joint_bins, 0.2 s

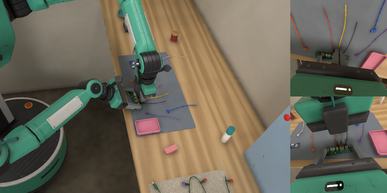R joints 73 -2 -90 83 -149 44 53, 613 292 16, 52 66 -54, 78 -62 0, 85. L joints 107 45 -121 89 -76 72 90, 643 312 15, -1 -1 -100, 79 -62 0, 2. Torso joints 503. Camera 921 -279 870, -25 56 -79, 84 53 10

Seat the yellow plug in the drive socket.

128 128 128 128 128 128 128 197 129 128 128 130 127 128 130 14 128
